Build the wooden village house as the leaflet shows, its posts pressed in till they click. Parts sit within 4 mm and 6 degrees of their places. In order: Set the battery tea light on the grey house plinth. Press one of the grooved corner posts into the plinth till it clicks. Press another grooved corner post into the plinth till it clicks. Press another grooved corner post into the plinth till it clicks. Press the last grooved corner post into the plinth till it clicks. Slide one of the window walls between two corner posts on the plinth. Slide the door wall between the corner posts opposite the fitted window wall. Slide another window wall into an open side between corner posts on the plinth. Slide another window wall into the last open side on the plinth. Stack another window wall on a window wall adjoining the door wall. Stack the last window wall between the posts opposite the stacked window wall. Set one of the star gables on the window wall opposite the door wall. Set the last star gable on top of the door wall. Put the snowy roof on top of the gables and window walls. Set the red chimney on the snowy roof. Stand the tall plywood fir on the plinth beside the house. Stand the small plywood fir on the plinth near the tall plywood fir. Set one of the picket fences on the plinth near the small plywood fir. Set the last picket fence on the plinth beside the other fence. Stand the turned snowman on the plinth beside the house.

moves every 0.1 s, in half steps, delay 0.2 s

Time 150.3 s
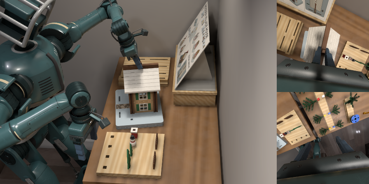C537 R444721474499600500470500405084e377690449 L485738617534594502506499400013e449699689

L500518500
hold
L498502499
hold
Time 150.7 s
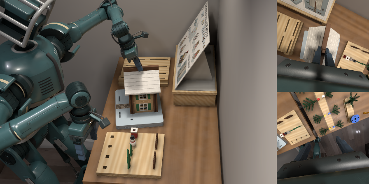C537 R444721474499600500470500405084e377690449 L485742617534594502506499400013e449700689

L500502500
L500504500499500502533
hold
hold
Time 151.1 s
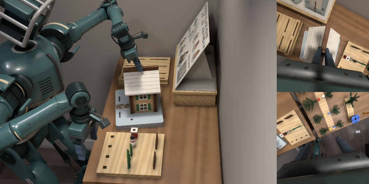C537 R444721474499600500470500405084e377690449 L485742617534594502506500400013e449700689

hold
hold
hold
L500494500
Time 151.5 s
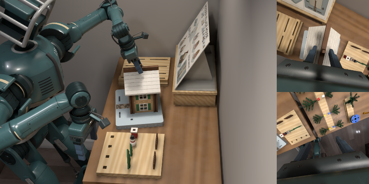C537 R444721474499600500470500405084e377690449 L485742617533594502507499400045e449700689

L500474500
L501450498
L502428488499502502500
L504422472501506504500
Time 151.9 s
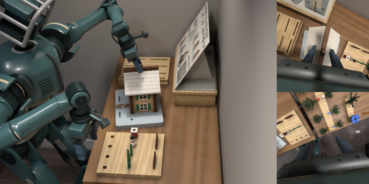C537 R444721474499600500470500405084e377690449 L485740617533594502507499400046e449699689

L506450443500512511500e540462447
L508490420501516515500
L508526414501516515500
L506550413500516517500
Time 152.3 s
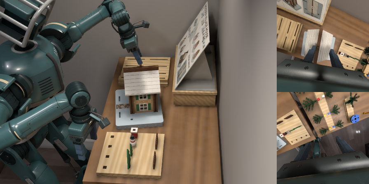C537 R444721474499600500470500405084e377690449 L485726611529596500502499400046e454693682

L506560417501518515500
L506562419501518515500
L503562420503516514500
L501562422503516514500
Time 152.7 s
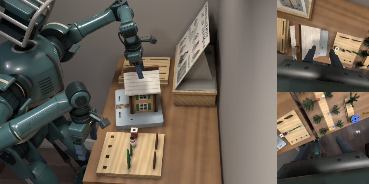C537 R444721474499600500470500405084e377690449 L487733594519598498491500400046e465693667

L496562422502516513500
L493562425502516513500
L491564442502512511500e514524437
L495562462502508507500
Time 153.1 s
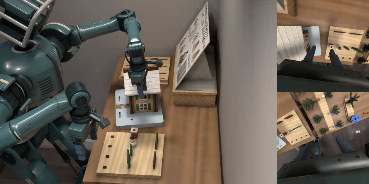C537 R444721474499600500470500405084e377690449 L487748575506600499477500403046e472699650

L497552480
L498538493
L500520500
hold
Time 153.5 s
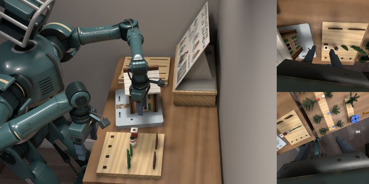C537 R444721474499600500470500405084e377690449 L485761566500600501471500404046e474704640

L500500500
hold
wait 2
B497498505
B489493519
